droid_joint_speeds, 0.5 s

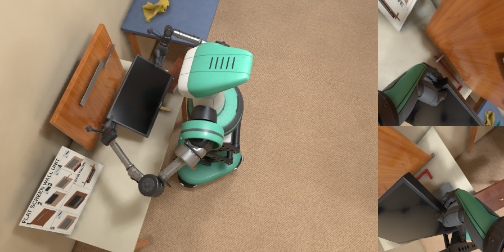R joints -16 41 30 118 79 -90 82, 373 -316 938, 8 92 -39, 41 -39 -82, 23, tips 15 42 122, 21 79 125, 3 81 125, -13 78 121, -28 76 110. L joints 79 54 -85 97 -85 45 -66, 553 79 972, 7 -95 -31, -45 -31 84, 24, tips 12 -29 123, 21 -68 125, 3 -69 126, -13 -73 122, -29 -71 109. Torso joints 286. Base. Camera 25 576 2302, 6 -35 -93, -99 -13 -2

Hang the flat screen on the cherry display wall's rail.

[0.40, 0.14, -0.06, 0.09, 0.01, 0.14, 0.14, 0.92, 0.000, 0.000, 0.000, 0.000, 0.000, 0.000, 0.000, 0.000, 0.000, 0.000, 0.000, 0.000, 0.000, 0.000, 0.000, 0.26, 0.02, 0.20, -0.09, 0.05, 0.03, -0.17, 0.91, 0.000, 0.000, 0.000, 0.000, 0.000, 0.000, 0.000, 0.000, 0.000, 0.000, 0.000, 0.000, 0.000, 0.000, 0.000, 0.000, 0.000, 0.000, 0.000]
